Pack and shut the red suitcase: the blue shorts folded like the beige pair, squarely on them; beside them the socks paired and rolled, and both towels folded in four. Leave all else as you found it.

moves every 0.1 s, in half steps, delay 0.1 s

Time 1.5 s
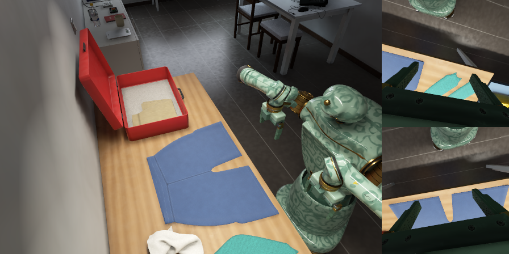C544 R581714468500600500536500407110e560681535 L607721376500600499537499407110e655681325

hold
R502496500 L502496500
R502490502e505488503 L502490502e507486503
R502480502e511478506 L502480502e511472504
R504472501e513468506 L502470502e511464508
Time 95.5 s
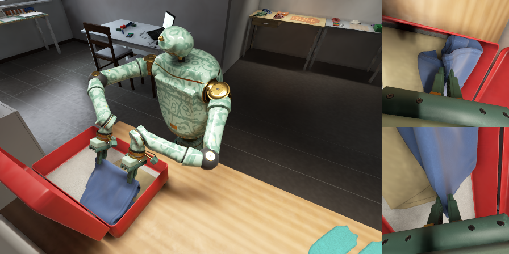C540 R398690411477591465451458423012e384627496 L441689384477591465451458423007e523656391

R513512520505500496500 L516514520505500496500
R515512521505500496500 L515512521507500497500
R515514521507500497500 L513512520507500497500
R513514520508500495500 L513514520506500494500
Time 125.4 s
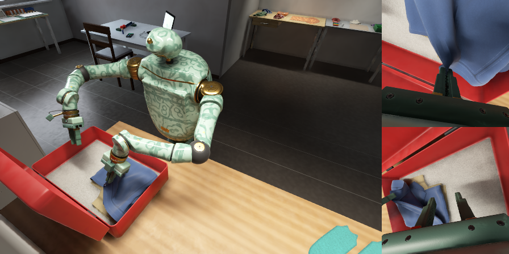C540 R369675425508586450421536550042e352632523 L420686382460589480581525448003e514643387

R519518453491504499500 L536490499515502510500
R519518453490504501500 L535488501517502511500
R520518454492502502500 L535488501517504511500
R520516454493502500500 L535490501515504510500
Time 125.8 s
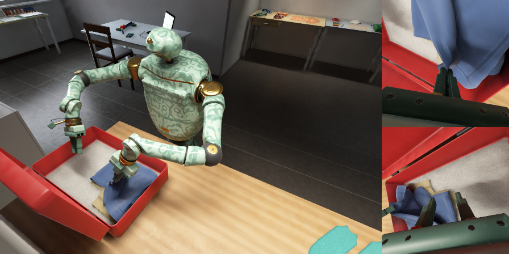C540 R373679414507583445423539550042e354636515 L428684382452588492578537450003e526645386

R520518451493502500500 L535490501515502510500
R519516455493502500500 L533490500515502510500
R512508474 L520492499
R504502493
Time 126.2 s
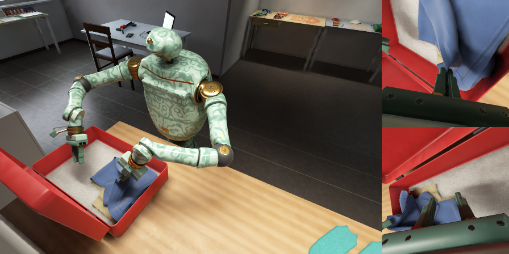C540 R378683404507581441423542548042e356640507 L435682382446584502574549453003e536646386

L501498503
L501498503502500501500
hold
hold
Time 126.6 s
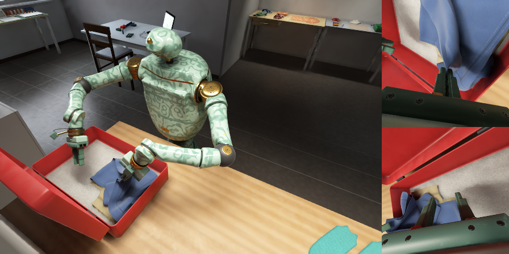C540 R378683403506580441423542548042e357640506 L436682383445584504573550453003e537646386

hold
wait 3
R500498500
hold
hold
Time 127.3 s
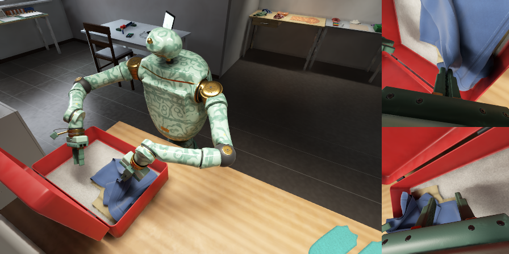C540 R378683403506580441423542548042e357640506 L436682382445583504573550454003e537646386

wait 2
R516506489502500501506 L506496502
R532514476504500505512 L513496501
R538518470506500506500 L516494501
R538516470506500506506 L516494501
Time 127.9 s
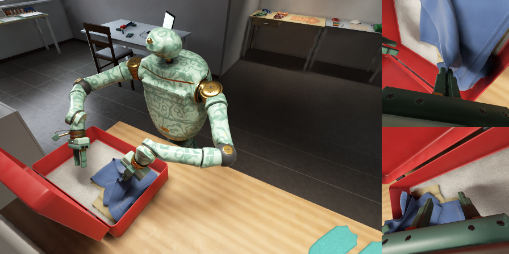C540 R381685400505581442423540549054e358641502 L437681383445583504573550454003e539645386

R537516472506500506500 L513494501
R537516472504500505505 L513494501
R537518472504498505500 L515494503
R539518473506498506506 L515494503
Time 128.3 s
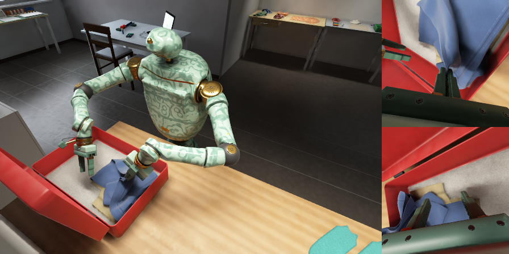C540 R389689394502584445421535550065e363642492 L440680383445583504573550454003e542645387

R540516471506500506500 L515494503501500498500
R538516470506500506506 L516494501
R537516472504500505500 L516494501
R537516472504500505506 L515494503
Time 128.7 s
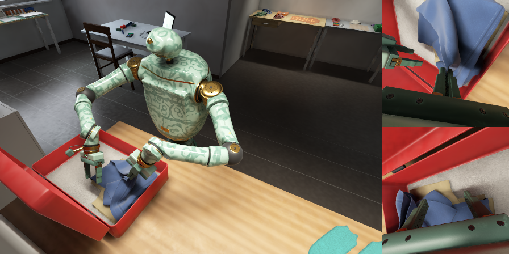C540 R398693387499586449419530551077e370642482 L443679383446584504573550454003e544644387

R537516472506500506500 L515494503
R534514472506498506500 L513494501
R522508484
hold
